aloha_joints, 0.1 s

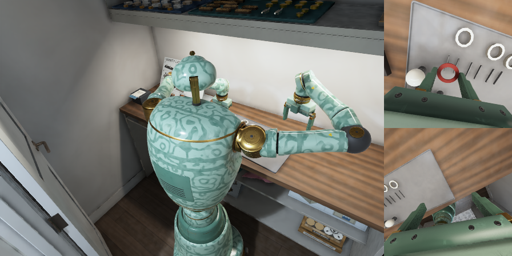R joints 127 74 -97 124 -118 129 -152, 370 -336 1087, -2 0 -100, -39 -92 1, 110. L joints 98 28 -99 96 118 -97 92, 497 108 913, 0 1 -100, -11 -99 -1, 51. Torso joints 298. Base. Camera -541 -443 1772, 62 48 -63, 54 -83 -10
[1.713, 0.480, -1.728, 1.671, 2.059, -1.700, 1.603, 0.46, 2.214, 1.299, -1.696, 2.162, -2.063, 2.255, -2.661, 1.00, 0.298, 0.000, 0.000, 0.000]

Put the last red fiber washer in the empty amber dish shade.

[1.761, 0.582, -1.724, 1.726, 2.118, -1.731, 1.599, 0.42, 2.214, 1.299, -1.696, 2.162, -2.063, 2.255, -2.660, 1.00, 0.298, 0.000, 0.000, 0.000]
